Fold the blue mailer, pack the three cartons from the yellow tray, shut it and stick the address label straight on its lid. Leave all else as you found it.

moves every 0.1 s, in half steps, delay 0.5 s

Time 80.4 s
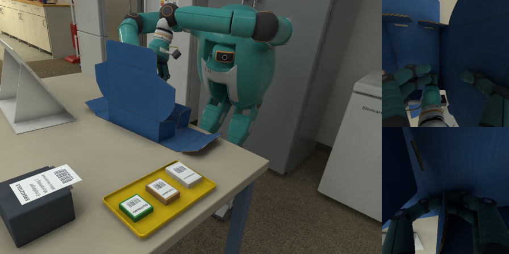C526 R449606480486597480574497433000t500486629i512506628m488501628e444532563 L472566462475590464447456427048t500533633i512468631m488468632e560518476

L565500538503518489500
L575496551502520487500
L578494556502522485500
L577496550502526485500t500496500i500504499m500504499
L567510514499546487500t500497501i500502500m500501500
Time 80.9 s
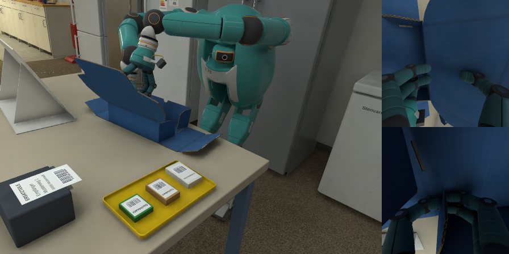C526 R449606480486597480574497433000t500486629i512506628m488501628e444532563 L466571453475590465443457430049t500534630i512467632m488468632e557520477

L555524474496568486500t500495499i500504499m500503499
L552528455495576484500t500501500i500499500m500501499
L551526453495578484500t500497498i500502498m500505498e569506487
L551526453493580485500t500498500i500502500m500502500e562504491
L553528452494578487500t500498500i500502500e561510493
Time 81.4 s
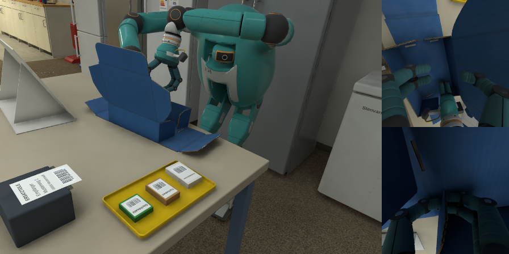C526 R449606480487597480574497433000t500486629i512506628m488501628e444532563 L487569466478593470424465446047t500533630i512469631m488469631e575517469

L555530448496574489500e556510497
L557534447495568491500
L557546443497552495500
L558558437503534501500
L557568431506516506500
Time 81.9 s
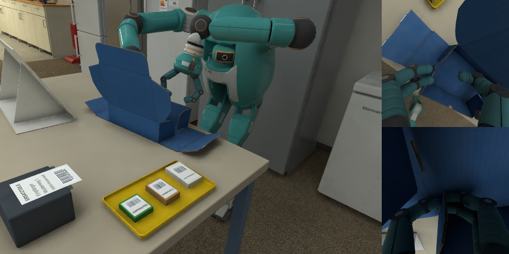C526 R449606480487597480574497433000t500486629i512506628m488501628e444532563 L502575455473595482404475514040t500529629i512471631m488472630e594520466

L552570431506506510500
L533546457504502507500
L510518482
hold
hold
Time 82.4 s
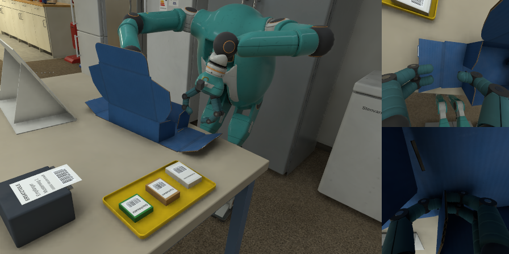C526 R449606480487597480574497433000t500486629i512506628m488501628e444532563 L518586440469595495421478557040t500529629i512472631m488472631e607526466

hold
hold
hold
L495506496
L494508494
